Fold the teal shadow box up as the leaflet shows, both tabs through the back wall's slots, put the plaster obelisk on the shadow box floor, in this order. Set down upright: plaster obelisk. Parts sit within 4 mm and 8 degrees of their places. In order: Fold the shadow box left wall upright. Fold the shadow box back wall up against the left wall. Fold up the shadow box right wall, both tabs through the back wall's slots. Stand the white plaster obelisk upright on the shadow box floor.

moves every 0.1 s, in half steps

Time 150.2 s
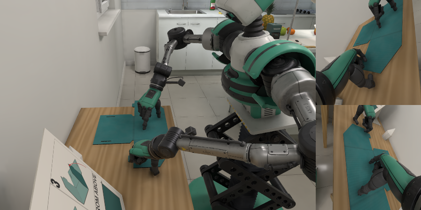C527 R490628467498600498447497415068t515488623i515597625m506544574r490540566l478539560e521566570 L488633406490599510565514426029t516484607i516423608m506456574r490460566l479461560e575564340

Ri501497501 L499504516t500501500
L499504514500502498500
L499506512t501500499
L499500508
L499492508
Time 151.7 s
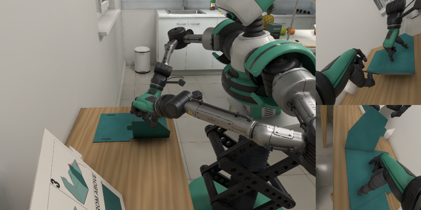C527 R490628467498600498447497415067t515488623i515595626m506544574r490540566l478539560e521566570 L486599429471590533558544431025t517479605i516423608m506456574r490460566l479461560e576561339

Ri504502500 L493486566t503502500
L492500546t502503501
L496510528502498500500t502504502
R500512498i503502500 Lt501506502
Lt500508502
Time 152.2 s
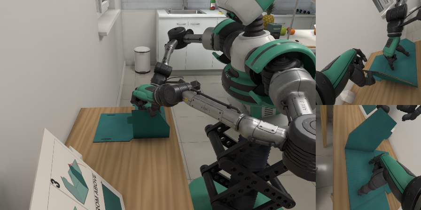C527 R490628467498600498447497415067t515488623i516596626m506544574r490540566l478539560e521566570 L486596437471589534558545432022t518476605i516423608m506456574r490460566l479461560e568562341

L496516502502500500500t499510503
Lt499511503
R500510498 Lt499511502
Ri503503499 Lt500511502
R500512498 Lt500511501
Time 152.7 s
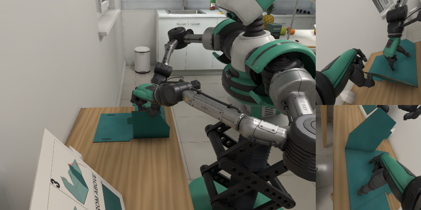C527 R490628467498600498447497415068t515488623i516597626m506544574r490540566l478539560e521566570 L486595437470589534558545432027t516481607i516423608m506456574r490460566l479461560e568562341

L496520502500500500500t500504501i500503500
Ri502502500 L501512508496506496500t501499500i500505500
R500510500i502501500 L503504516491512493500t502497500i501505500
L502506522485520491500t503497500i501505500
Ri501500500 L502514522481526490500t503497501i501505500
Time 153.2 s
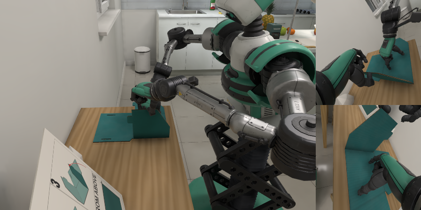C527 R490628467498600498447497415068t515488623i517597625m506544574r490540566l478539560e521566570 L486596440478593528553535423020t515477606i517429608m506456574r490460566l479461560e564562342

Ri501499501 L502520522479528488500i500505500
L502522520477528488500t501500501i500505500
Ri501498501 L503522518477528488500t501500502i500505500
R500512500 L503520516477526488500t501501503i501505500
L503516514479524488500t502501505i501505500
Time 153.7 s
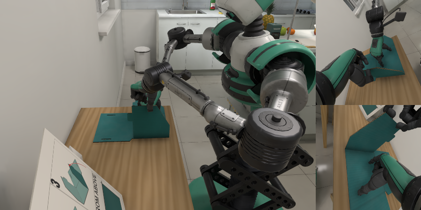C527 R490628467498600498447497415068t515488623i516597626m506544574r490540566l478539560e521566570 L488598443492599513535515408007t516469601i518437608m506456574r490460566l479461560e550563347

Ri501499500 L503514510481522488500t501501505i500505500
L501514508485520491500t501501505i500505500
Ri500499500 L502514506487516491500t501501505i500505500
L502514502491512493500t501501505i501506500
L502514500492508495500t501501505i501506500
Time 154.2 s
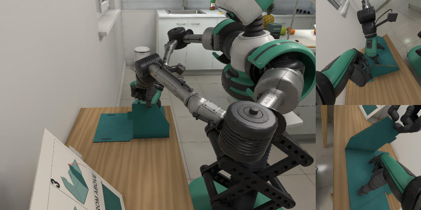C527 R490628467498600498447497415068t515488623i516597626m506544574r490540566l478539560e521566570 L488598445499600502523502403000t517462601i519444609m506456574r490460566l479461560e541562353

Lt501501505i501506499
L500512498498502498500t501501505
L500514498t501501505i500501499
Ri501498501 L500516498
L500518498t501501505
Li500501499
hold
Rt500501500
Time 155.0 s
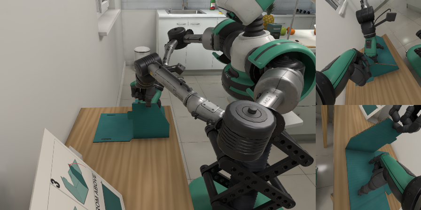C527 R490628467498600498447497415068t515488623i515597626m506544574r490540566l478539560e521566570 L488598445499600501522501402000t517458601i519444609m506456574r490460566l479461560e541562353

Ri501499500 Li500502499
hold
Ri501500500 Lt501503504i501506497m500500499r500500499l500500499
L500518498t502499502i502510494m500500497r500500497l500500498
Rt500499500 Lt502495500i503514491l501500497
Lm500500497r500500497
L498498498t502497502i502510493
Ri501500500 L500492498t500506505i500498497m500500501r500500501l500500501
Rt500501500 L500482496t499518507i497482500m500500503r500500502
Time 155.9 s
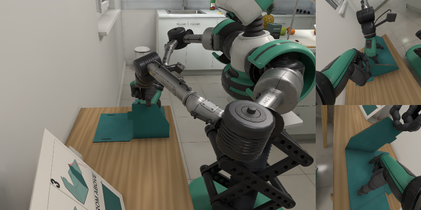C527 R490628466498600498447497415068t515487623i515597626m506544574r490540566l478539560e521566570 L488597444500600501522501402000t517459603i520448606m506456571r490460563l479461557e540562353

Ri501501500 L500472494t498523504i496476502l500500503
R500510502 L497470490502498502500t498519503r500500502l500500502
L497480490506492502500t499511502i499491500m500500501r500500502
L497490486512488503500t500504500
L496492480516484505500
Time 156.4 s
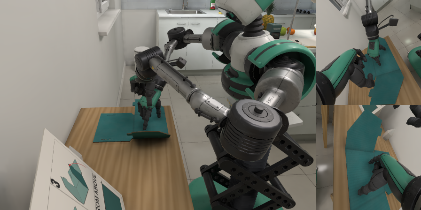C527 R490628467498600498447497415068t515488623i516597626m506544574r490540566l478539560e521566570 L488592443498600504526505403027t515482608i516424608m506456574r490460566l479461560e543561351

Ri500501499 L494492473517480507500
R500510500 L494492471519478508500t501500499
L494496471519478508500
R500510500i500501500 L494496471519480508500
Ri500500501 L494494473517482507500
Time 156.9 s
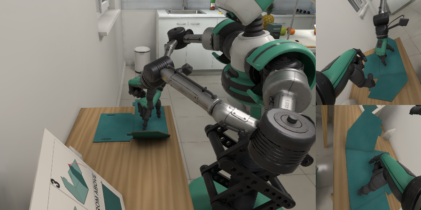C527 R490628467499600498447497415068t515488623i516597625m506544574r490540566l478539560e521566570 L487590437490598519541522412028t517482606i516423608m506456574r490460566l479461560e556562344

Ri500499501 L496494476517482507500
L496498480514484505500
L497498484510488503500
L497500492506494502500
L496500496
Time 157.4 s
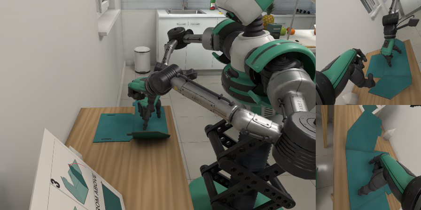C527 R490628466498600498447497415067t515488623i515597626m506544574r490540566l478539560e521566570 L486589433483594528550533420028t517482606i516423608m506456574r490460566l479461560e565561341

Ri501501499
hold
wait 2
Ri500499501
Ri500498501
Ri500497501 L500504494
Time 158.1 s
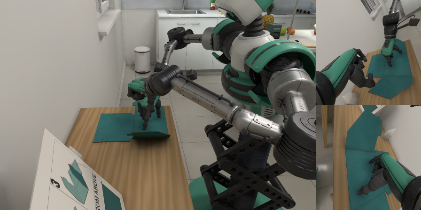C527 R490628467498600498447497415068t515488623i515597626m506544574r490540566l478539560e521566570 L486589432482594528550533420028t517482606i516423608m506456574r490460566l479461560e565561341

L502518478504500502500
L503532460506500502500
L505548442510500505500
Ri501497501 L503556438509500507500
L502562454
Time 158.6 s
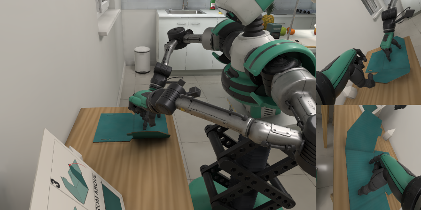C527 R490628466498600498447497415067t515488623i515596626m506544574r490540566l478539560e521566570 L486597423479592534549540422028t517482606i516423608m506456574r490460566l479461560e575561339

L500560476
Ri501497501 L500556496
L499546508
L498526522
L495506532
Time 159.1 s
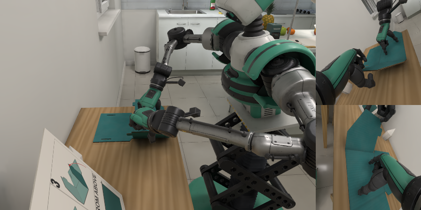C527 R490628466498600498447497415067t515488623i516596626m506544574r490540566l478539560e521566570 L487609422479591534549541423028t517482606i516423608m506456574r490460566l479461560e576563339

Ri501498500 L495486540
Ri501499500 L494472548
L493460562e461502507
Ri500499500 L492456570e451498510
L493464566
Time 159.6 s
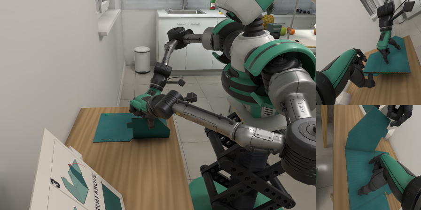C527 R490628466498600498447497415067t515488623i516597626m506544574r490540566l478539560e521566570 L486602435479591534548540422028t517482606i516423608m506456574r490460566l479461560e567564341

L494478548
L496490526t499500500
hold
Ri501498501 Lt499501500
L500500500
hold
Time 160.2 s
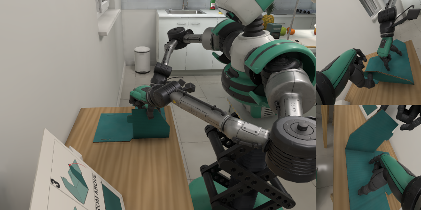C527 R490628466498600498447497415067t515488623i515596626m506544574r490540566l478539560e521566570 L485599441479591534548540422028t515483607i516423608m506456574r490460566l479461560e562564343

hold
Lt501500500
Li500501500
L500502502498502498500i501505500
Ri500499500 L504504504492508495500
L503504508487512493500i500505500
Ri501500500 L503504512481516492500i500505500
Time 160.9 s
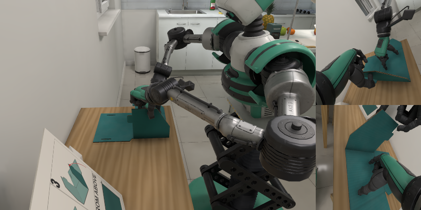C527 R490628466498600498447497415067t515488623i515597626m506544574r490540566l478539560e521566570 L486600442483594529545534417026t516483607i517429608m506456574r490460566l479461560e559564344

L501504512479518492500i500505500
Ri501500500 L501504512479520490500i501505500
L501504510479520490500i501505500
L501504510479518490500i501505500
L501504508481516492500i500505500
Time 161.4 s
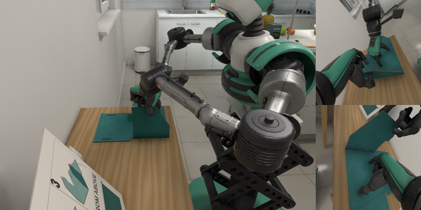C527 R490628466498600498447497415067t515488623i516597626m506544574r490540566l478539560e521566570 L487601444494599513532514406022t516483607i518437608m506456574r490460566l479461560e548564349

L502502506483516493500i500505500
L502502504485514493500i500505500
L502502502487512493500i501505500
L500502502490508495500i501505500
Ri500499500 L500500500492506497500i501505500
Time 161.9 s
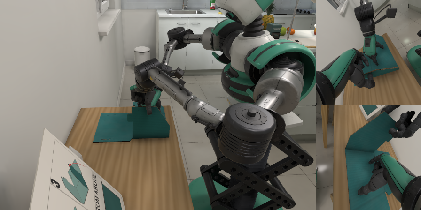C527 R490628466498600498447497415067t515488623i516597626m506544574r490540566l478539560e521566570 L488602445500600502523502403018t516483607i519444608m506456574r490460566l479461560e541563353

Li500505500
Lt500499500i500501500
Lt500495499i500503497m500500499r500500499l500500499
Ri500498501 Lt500490498i501506495m500500497r500500497l501500497
Lt501486497i502510493
